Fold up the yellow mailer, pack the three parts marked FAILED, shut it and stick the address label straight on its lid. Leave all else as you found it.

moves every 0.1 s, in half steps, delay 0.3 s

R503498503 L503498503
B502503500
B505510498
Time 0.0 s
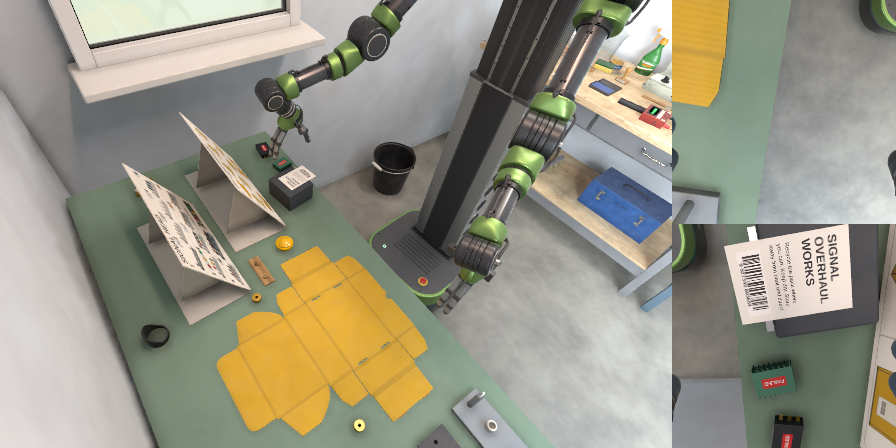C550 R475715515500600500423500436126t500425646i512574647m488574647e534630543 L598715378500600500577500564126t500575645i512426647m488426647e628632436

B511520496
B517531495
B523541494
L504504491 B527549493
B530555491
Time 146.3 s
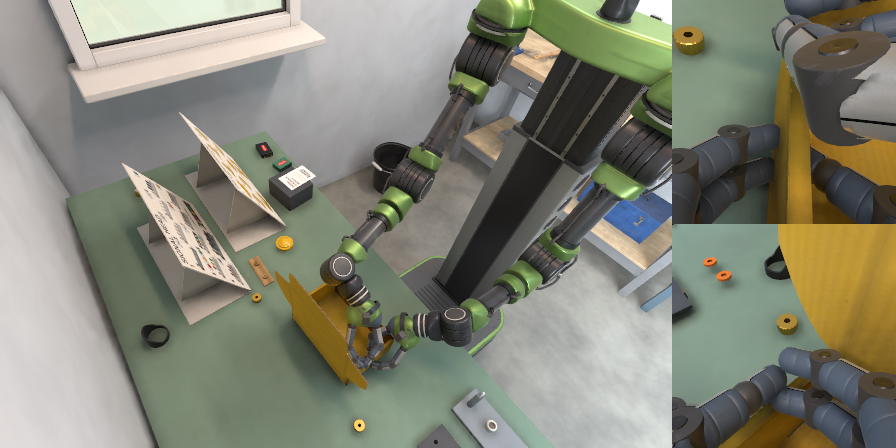C550 R532734336501555417400499498000t500493644i512506645m488499640e567686448 L541748343433561458439488578003t500511643i512491644m488489644e660711401

R513548509m500509506
hold
hold
R513548509
hold
hold
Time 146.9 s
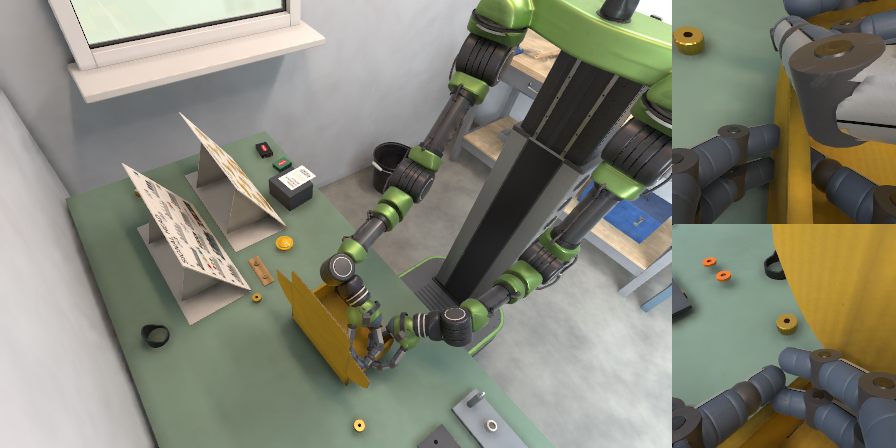C550 R532734336501555417400499498000t500492644i512506645m488499639e566685448 L541748343433561458439488578003t500511643i512491644m488489644e660711401

Lt500490496i500508497m500511496
Lt500499500i500501500m500501500
Lt500501500i500499500m500499500
Lt500503500i500498500m500498500
Lt500504499i500497499m500497499
Lt500509500i500491500m500492500
Lt500510501i500488501m500489500
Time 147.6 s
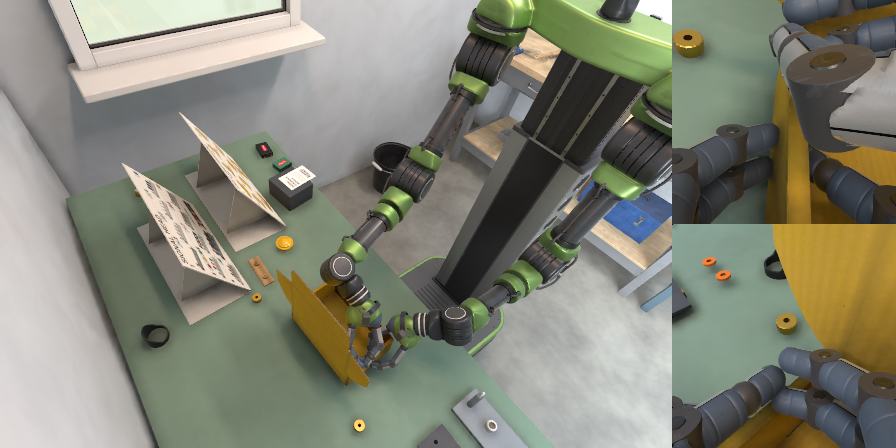C550 R532734336501555417400499498000t500492644i512506645m488499639e566685448 L541747343433561457439488578007t500512644i512489645m488487645e660711401

Lt500509502i500490502m500491501
Lm500495501
Lt500503501i500497501m500498501
hold
Lt500501500
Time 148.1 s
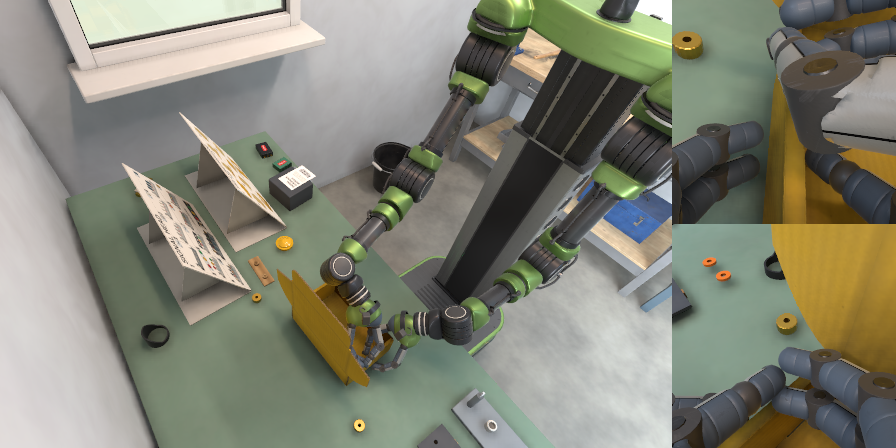C550 R532734336501555416400499498000t500492644i512506645m488499639e566685448 L541746343433561458439488578028t500523645i512478645m488477645e660711401

Lt500501500
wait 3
R510528506506500498500i500500501m500509507 L504492501
R504494501502500499500t500495501i500502501m500513507 L512474505
R505464511500500500500t500489501i500507501m500519507 L519448509
R512436530t500488502i500508501m500520507 L524420514
R511414563t500488501i500511501m500523506 L541404508501500496500t500509500i500491500m500491500
R509410603t500485500i500517500m500519501 L564400491501500489500t500513500i500487500m500487500
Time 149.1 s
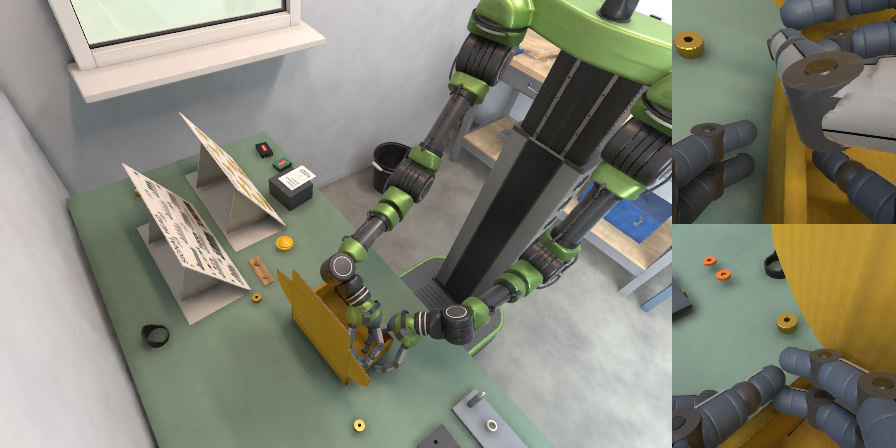C550 R533734336501556417400499498000t500491644i512506646m488500640e567686448 L542746343433561458439488578034t500526645i512475646m488475646e660711402

R493432635499514496500t500492500i500510500m500509500 L588408472504500482500
R469460649503538487500t500489500i500514500m500511500 L601418459503498481500
R453484657505558480500t500486500i500517500m500514500 L605422451503498479500t500502500
R442496661504568478500i500514500m500512500 L607424451503498479500
R437500666504568478500 L609422450503498479500
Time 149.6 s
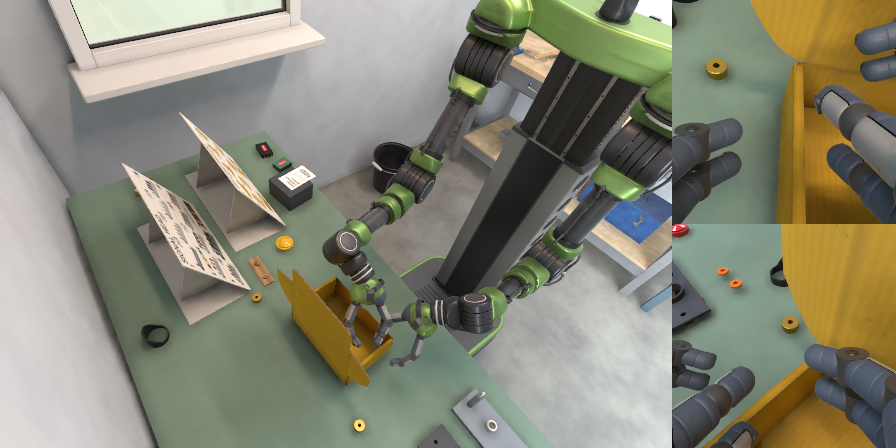C550 R533721350499555417400499501037t500471645i512524647m488528647e575699464 L552728342436565459439490579057t500538645i512464646m488464646e665712404

R435500667503564481500t500498500m500502500 L609422450504498476500
R435500667503558481500 L592436457503498479500
R432502665504554482500 L563458471
R432502665504552482500t500501500m500499500
R430502666504550484500
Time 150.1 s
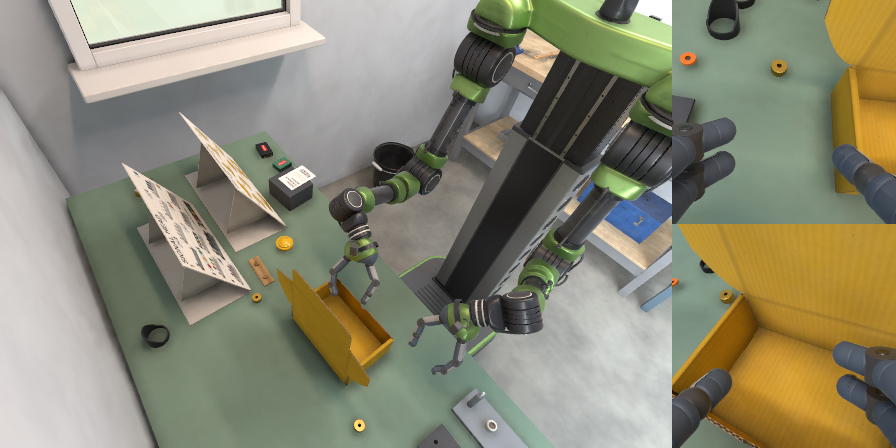C550 R522720378475560424408511538064t500458645i512539647m488540647e585707481 L570715334445573459437496578059t500539645i512462646m488462646e664711401

R432502665504548484500
R432502665504546484500
R432502665505546486500
R430502666505546486500
R430502666505546486500
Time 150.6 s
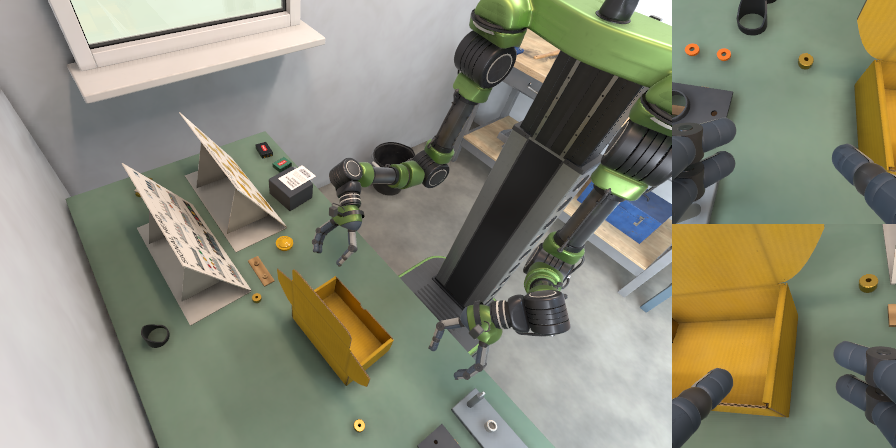C550 R509720409459565436428519566063t500459645i512539647m488540647e594711493 L578710330450576460437499577059t500539645i512462646m488462646e663711398

R430502666505544486500
R430502666505544486500
R430502664505542486500
R428502664505544486500
R428504664505544486500
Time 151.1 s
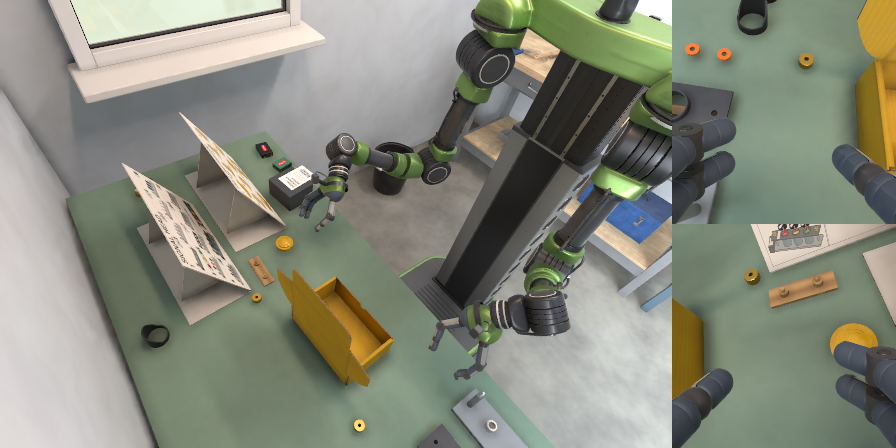C550 R495721440449571451452524585063t500459645i512539647m488540647e597711497 L578710330450577460437499577059t500539645i512462646m488462646e663711398

R430506666507544486500
R430504666507544486500
R430506666504546484500
R430506664504546484500
R428506664504548484500
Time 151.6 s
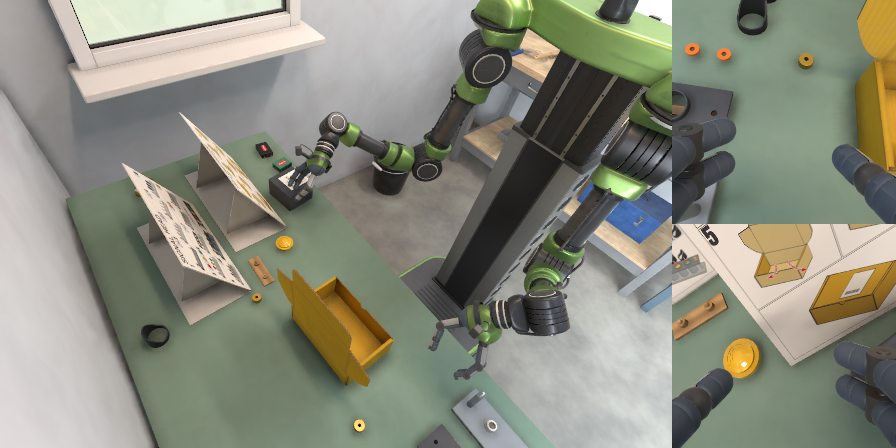C550 R482722472444577468480525595063t500459645i512539647m488540647e591711500 L578710330450577460437499577059t500539645i512462646m488462646e663711398

R428506664506548484500
R430508664506550484500
R430508664506552484500
R430512664506556484500
R430514664507562481500
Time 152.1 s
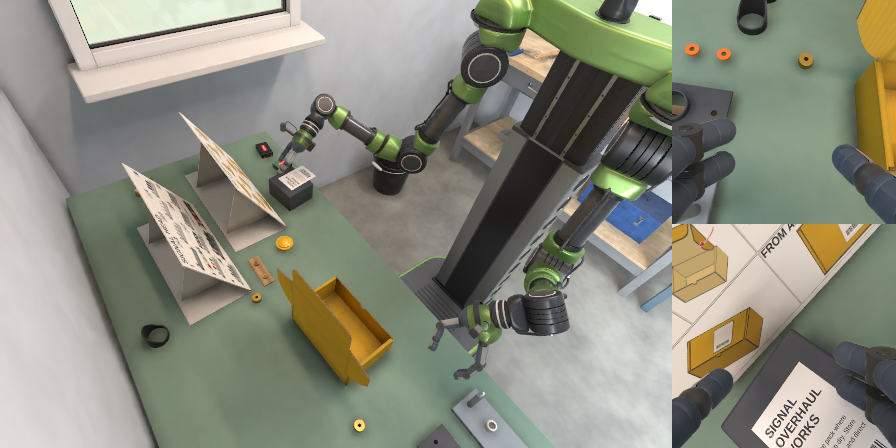C550 R467724506447584489514522596063t500459645i512539647m488540647e577706508 L577710330450577460437500577059t500539645i512462646m488462646e663711398

R431520659507568480500
R432524655508576475500
R437530637508582475500
R448536609509588473500
R464532574508576477500
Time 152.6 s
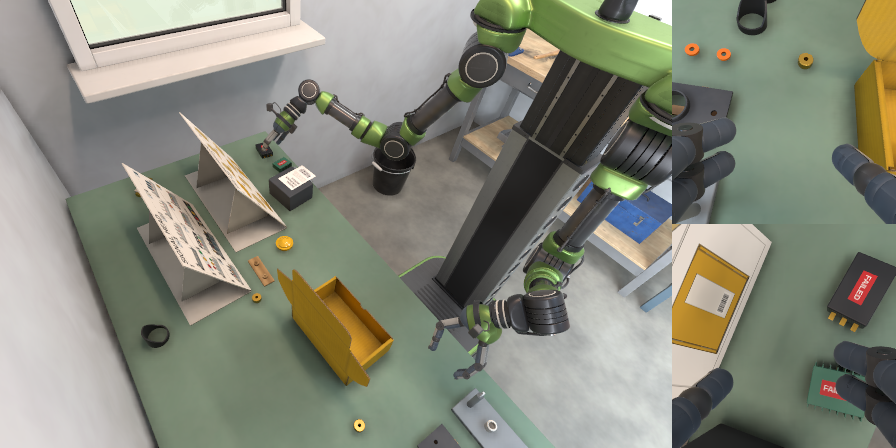C550 R455727534456589508548516586063t500459645i512539647m488540647e566701515 L577710330450577460437500577059t500539645i512462646m488462646e663711398

R479522539507552486500
hold
R499502502
hold
hold
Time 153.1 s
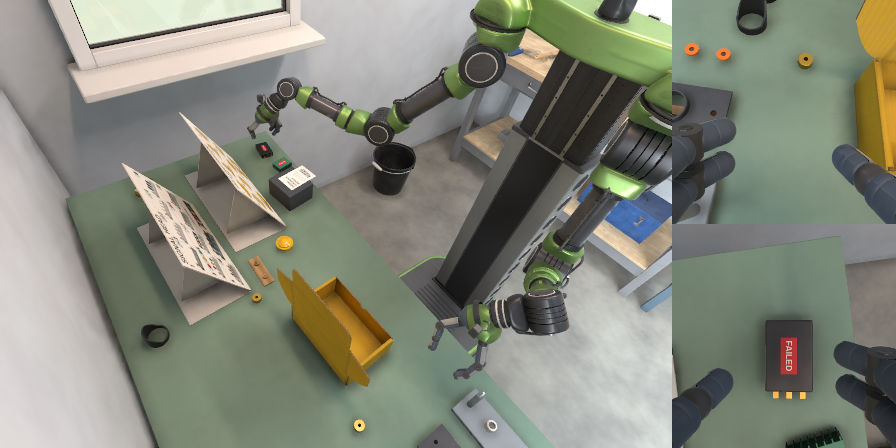C550 R445733556481594528585502553063t500459645i512539647m488540647e552691520 L577710330450577460437500577059t500539645i512462646m488462646e663711398

R502498499502500499500
hold
hold
hold
hold
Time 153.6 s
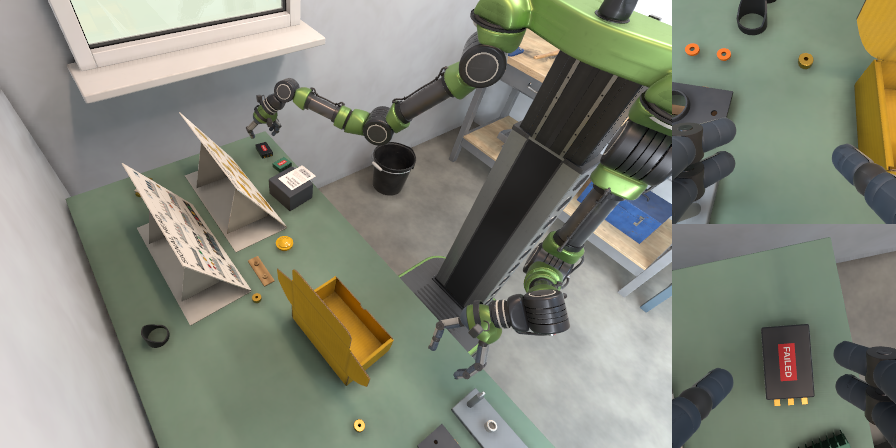C550 R445734556483594530587501549063t500459645i512539647m488540647e551691519 L577710330450577459437500577059t500539645i512462646m488462646e663711398

hold
R504496499 L503500497
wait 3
R504498499
hold
hold
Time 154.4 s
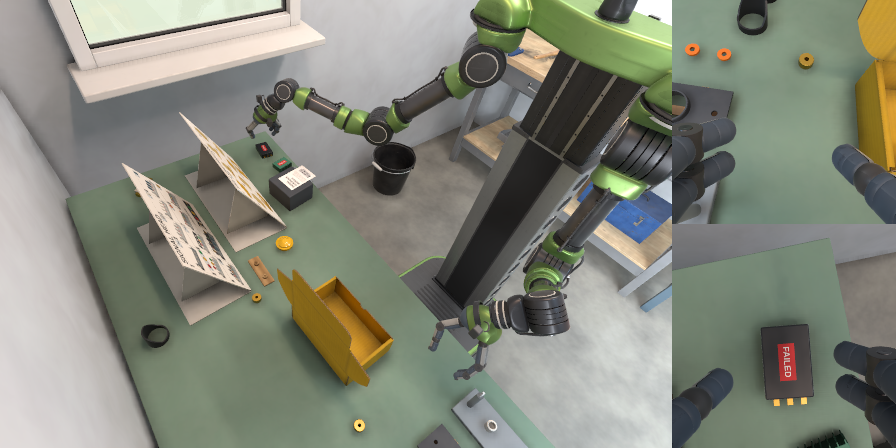C550 R445734556483594530587500549063t500459645i512539647m488540647e551691519 L577710330450577460437500577059t500539645i512462646m488462646e662711398

R502528501 L506498500
R501556504500502500500t500501500i500499500 L507498502
R501580504m500499500
R501582504
R501572502t500504500i500497500m500496500
R502556501t500503500i500497500
R502540499t500503500
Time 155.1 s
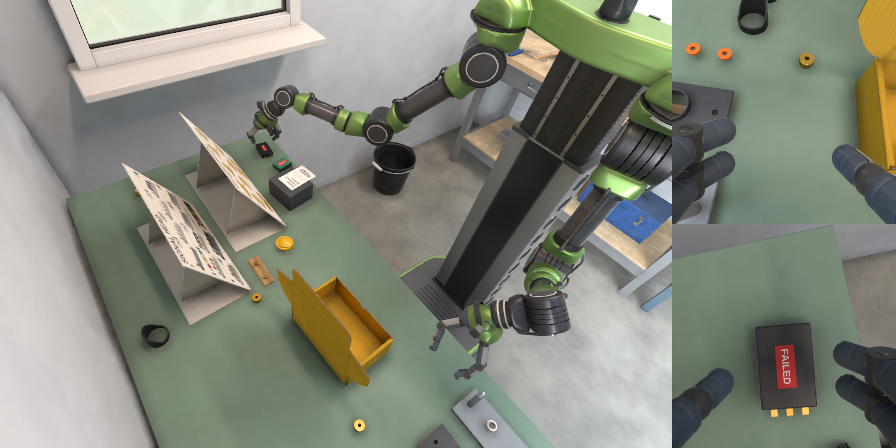C550 R445742556484594530588500548062t500460645i512538647m488540647e551691519 L578710330450577459437500577059t500539645i512462646m488462646e663711398

R504526499t500508499i500493499m500494499
Rt500505500i500495500
R502506499t500505500i500495500m500495500
Rt500504500i500495500m500495500
Rt500499500i500499500m500495500
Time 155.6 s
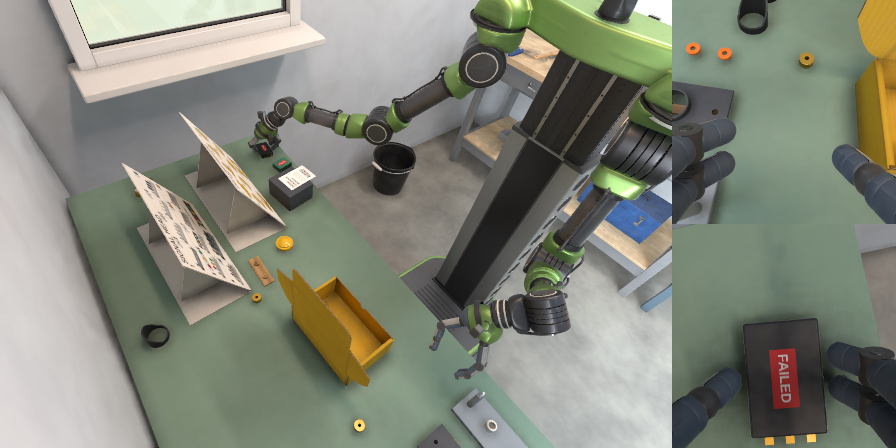C550 R445752557484594530588500548050t500467645i512533646m488534647e551690519 L578710330450577460437500577059t500539645i512462646m488462646e663711398

Rt500503500i500497500m500498500
Rt500510498i500493499m500494499
Rt500517496i500489498m500490498
Rt500517495i500488497m500488497
Rt500517496i500486497m500487497
Rt500516496
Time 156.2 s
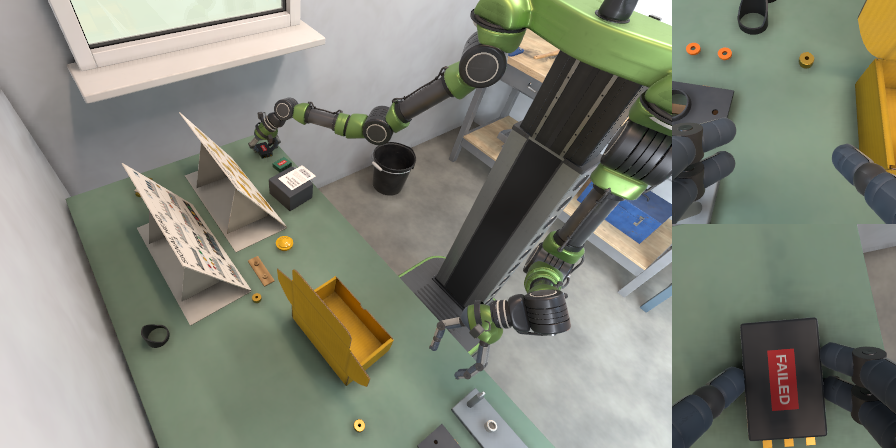C550 R445752556483594530588500548044t500469645i512530647m488530647e551690519 L578710330450577460437500577059t500539645i512462646m488462646e663711398

hold
R504496501
R504490501
R504480501
R502456499
R502432499
R502408499
R502398499 L504500499
R502418499
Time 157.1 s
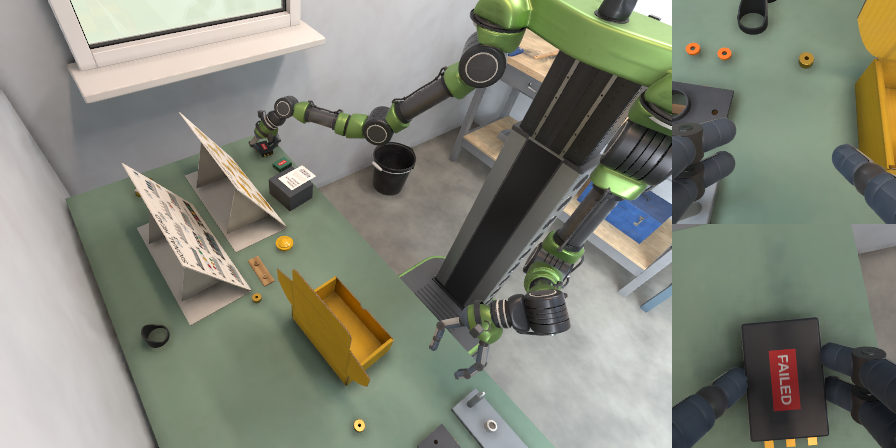C550 R445749557484594530588500548042t500470645i512530647m488530647e551691519 L578710330450577459437500577059t500539645i512462646m488462646e663711398

hold
hold
hold
hold
hold
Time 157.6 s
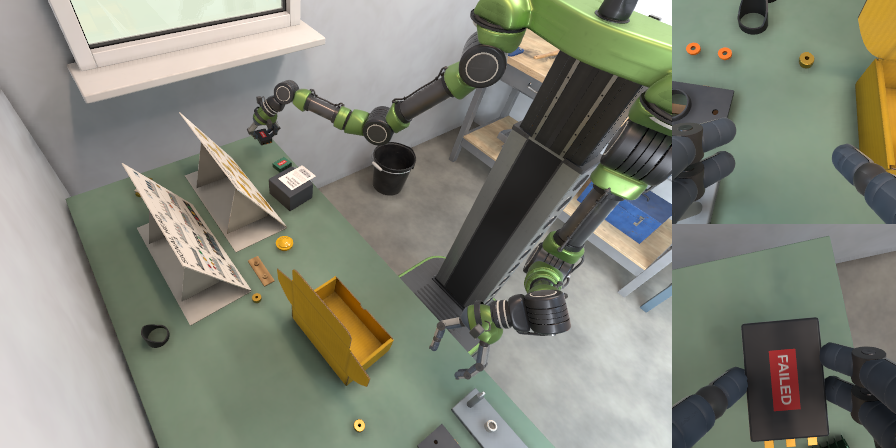C550 R445735557483594530588500548042t500470645i512530647m488530647e551691519 L578710330450577459437500577059t500539645i512462646m488462646e663711398

R520474457500486500500
R537454414500472500500
R553444372500466500500
R562448351500466500500
R567456341500472500500
R569464339498476499500
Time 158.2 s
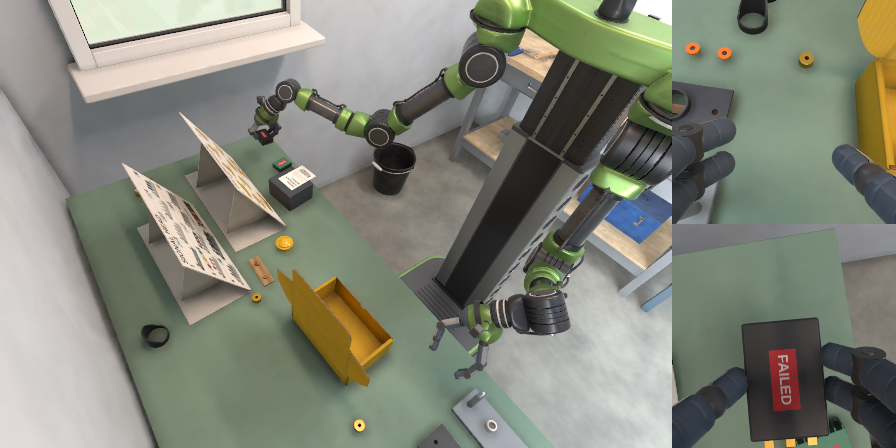C550 R447732550481594529584500555042t500470645i512530647m488530647e553692518 L578710330450577459437500577059t500539645i512462646m488462646e663711398

R568470337498478499500
R568474337498480499500
R570478334500482500500
R570480336500482500500
R570482334500482500500
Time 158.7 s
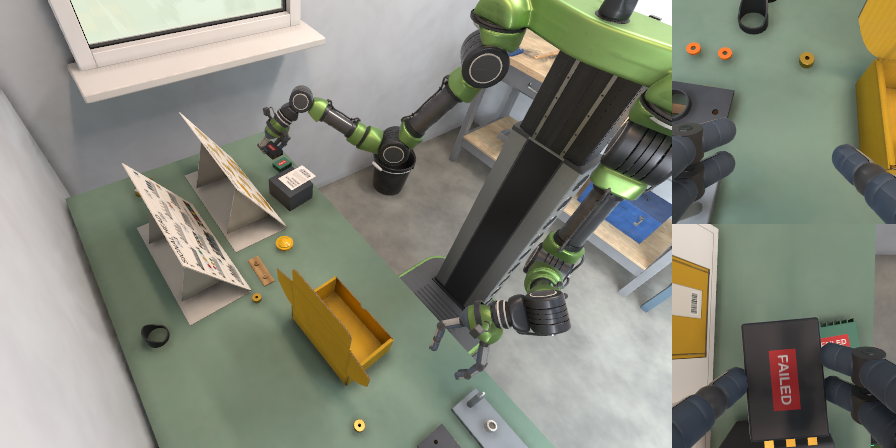C550 R459724521476594525573500568042t500470645i512530647m488530647e564701507 L578710330450577459437500577059t500539645i512462646m488462646e663711398

R568484337499484498500
R568486337499484498500
R568486337498484501500
R568488337498484501500
R568488337498484501500
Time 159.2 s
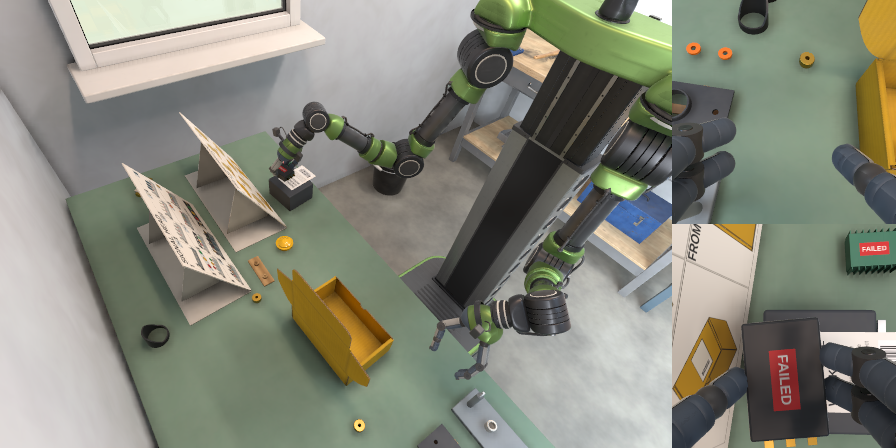C550 R471721490474594523565500576042t500470645i512530647m488530647e574706497 L578710330450577459437500577059t500539645i512462646m488462646e663711398

R568492337500484500500
R568492337500486500500
R566494337499486498500
R566494337498486499500
R566496337498484499500
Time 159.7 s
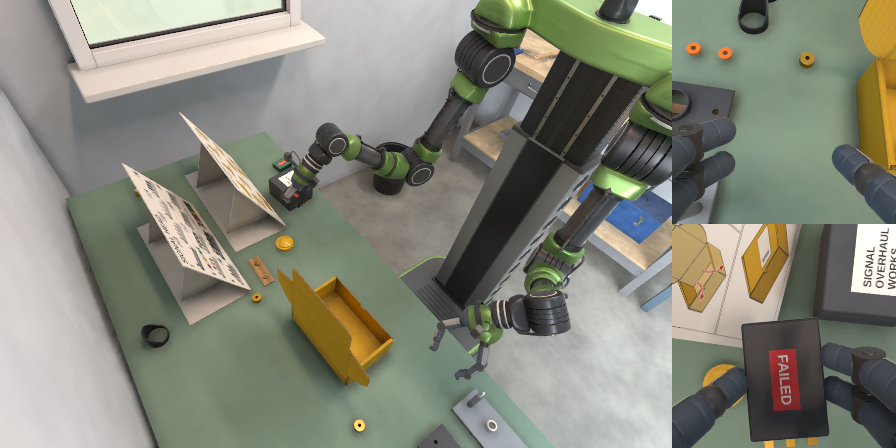C550 R484719455471594520556500583042t500470645i512530647m488530647e581707488 L578710330450577460437500577059t500539645i512462646m488462646e663711398

R569498339498484501500
R568498337498484501500
R569500339500484500500
R568502337500484500500
R566504337500482500500
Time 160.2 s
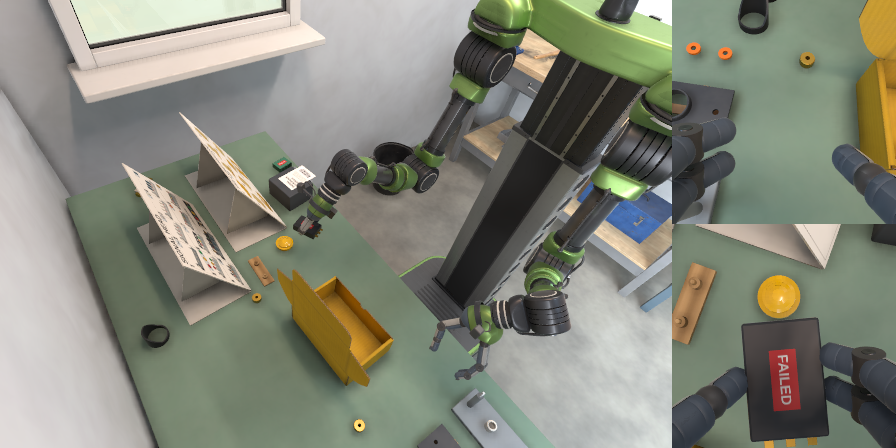C550 R495719428470594517548500588042t500470645i512530647m488530647e581706481 L578710330450577460437500577059t500539645i512462646m488462646e663711398

R566506337498482501500
R567508339498482501500
R567512339498480501500
R567518341498480499500
R567524341498476499500
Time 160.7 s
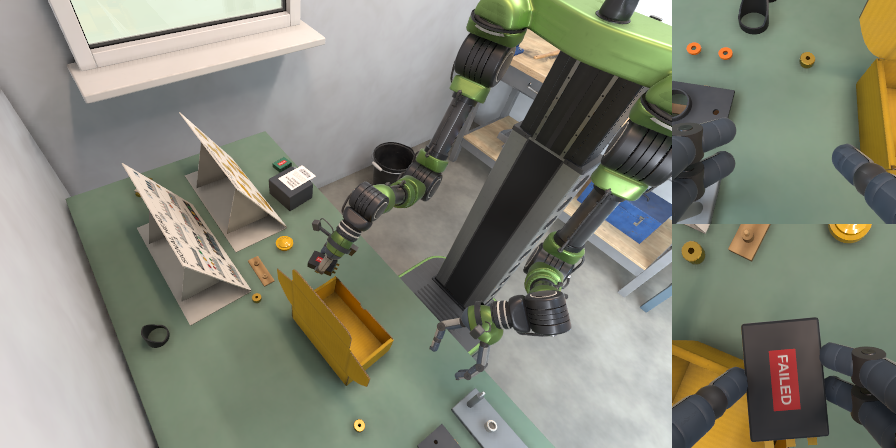C550 R507720396468594514539499592042t500470645i512530647m488530647e581703468 L578710330450577460437500577059t500539645i512462646m488462646e663711398

R566534344498474501500
R562552353498468501500
R556572369498464501500
R540592409498470501500
R524602450
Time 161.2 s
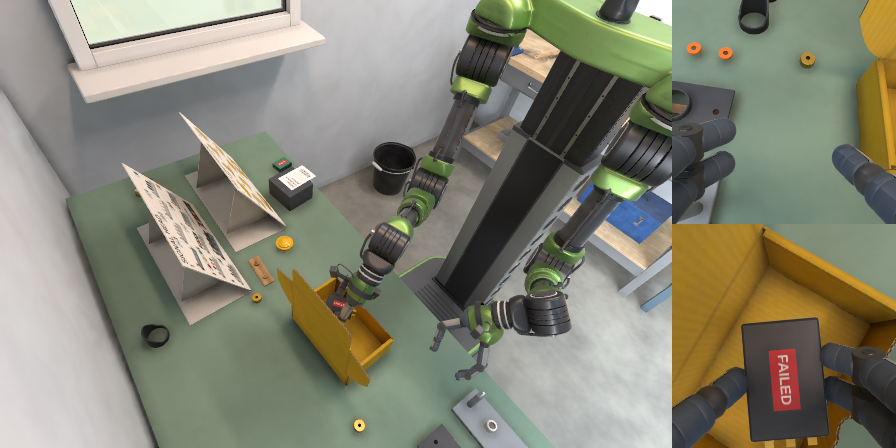C550 R519724366467594509525499597042t500470645i512530647m488530647e582696453 L578710330450577460437500577059t500539645i512462646m488462646e663711398

R508600483
R502590499
R501572502
R501556504
R501538502
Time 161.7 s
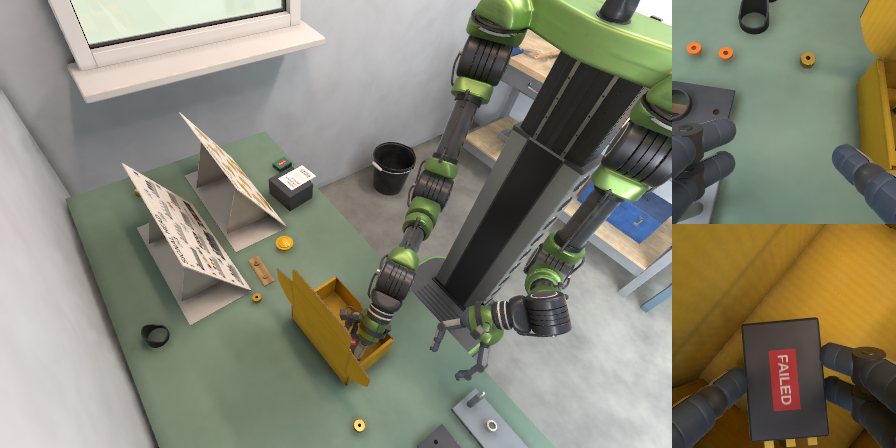C550 R525741351466594504510499599042t500470645i512530647m488530647e583691445 L578710330450577460437499577059t500539645i512462646m488462646e663711398

R501524504t500512498i500489498m500490498
R501512502t500504499i500496499m500496499
Rt500499500i500501500m500501500
Rt500498500i500502500m500502500
Rt500497500i500503500m500503500
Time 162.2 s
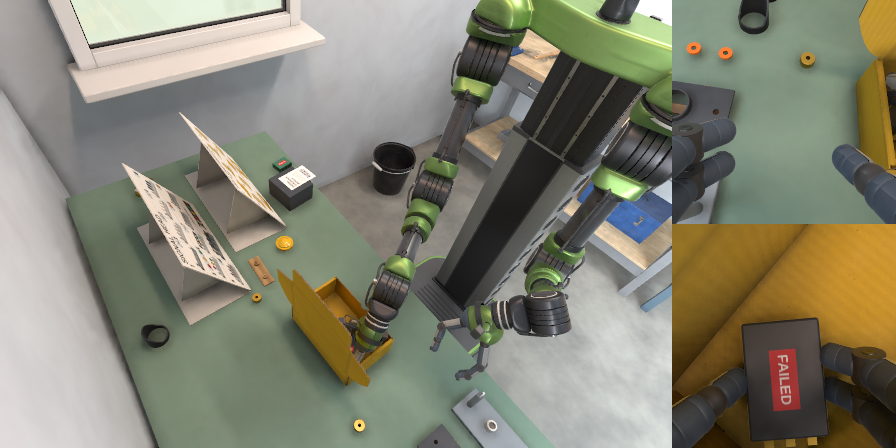C550 R525751351466594504510500599043t500470645i512530647m488530647e582691445 L578710330450577460437499577059t500539645i512462646m488462646e663711398

R501500502t500497500i500503500m500504500
Ri500503500m500503500
Rt500498500
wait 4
Rt500499499
hold
hold
Rt500499500
hold
R499498504
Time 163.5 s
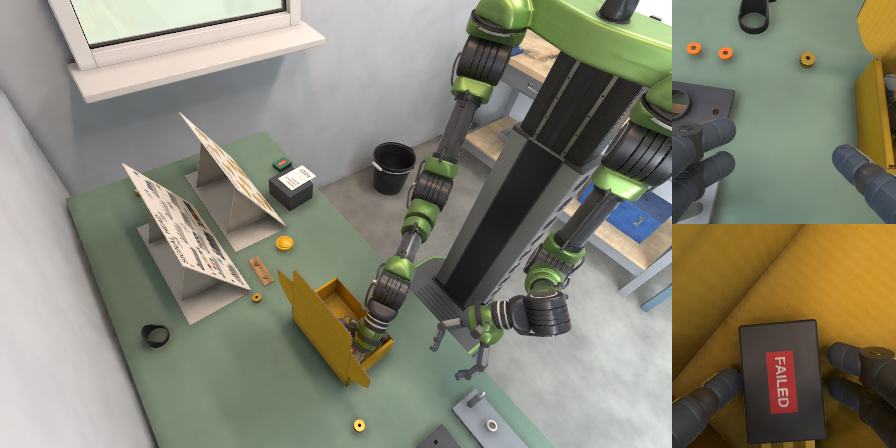C550 R525752351466594503510500599053t500465644i512535647m488535647e582691445 L578710330450577460437499577059t500539645i512462646m488462646e663711398

hold
Rt500500501
R499498504
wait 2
R499486504
R499472504499500498500
R499440504
R499410504
R499382502
R497370511t500496500i500504500m500504500
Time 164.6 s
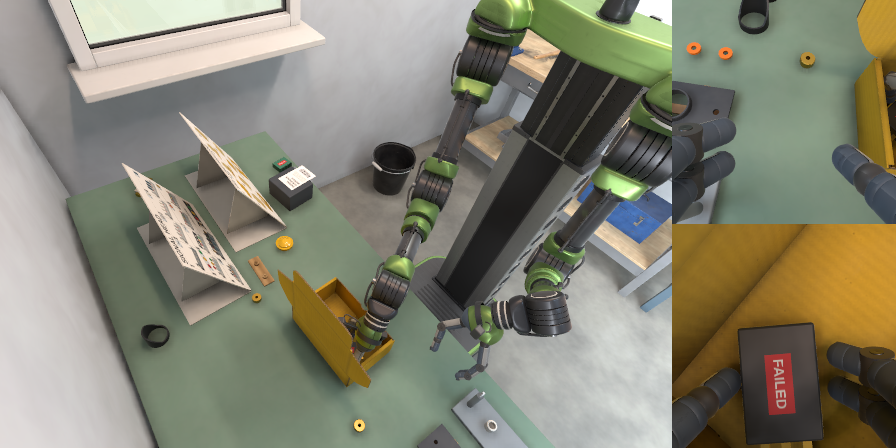C550 R525750351466594503510500599053t500464645i512535647m488535646e582691445 L578710330450577460437499577059t500539645i512462646m488462646e663711398

R483390554499506496500t500493500i500507500m500507500
R466422604498514492500
R452456647497518490500t500496500
R444474668497520490500i500502500m500502500
R444482677497518490500
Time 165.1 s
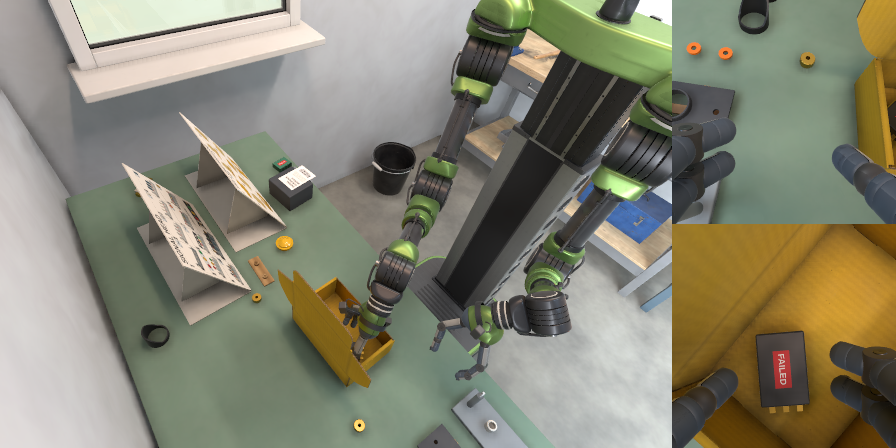C550 R524731353466594503510501599059t500461645i512538647m488538647e582691446 L578710330450577460437499577059t500539645i512462646m488462646e663711398

R442486679497518490500
R444488678498516492500
R444490677498516492500
R444492677498514492500
R442494677498514492500
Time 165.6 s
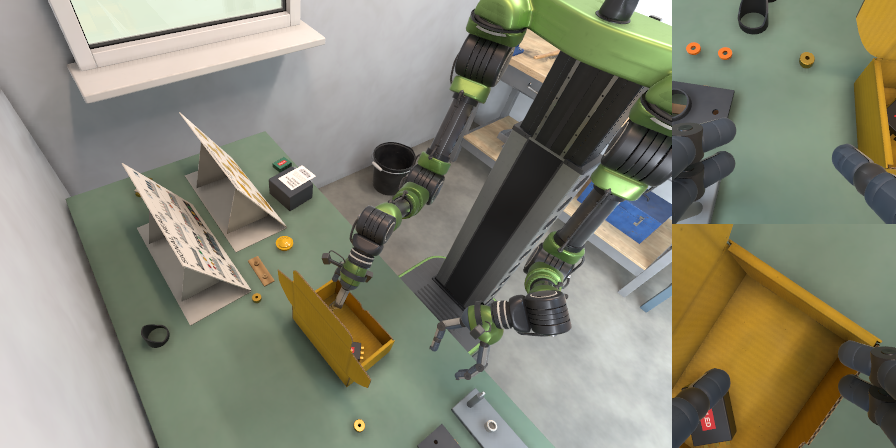C550 R515725382473596504522502598067t500457645i512542647m488542647e581701463 L578710330450577460437499577059t500539645i512462646m488462646e663711398

R442496679498514494500
R442496679498514494500
R444496678498512494500
R444496677498512494500
R444500677498512494500
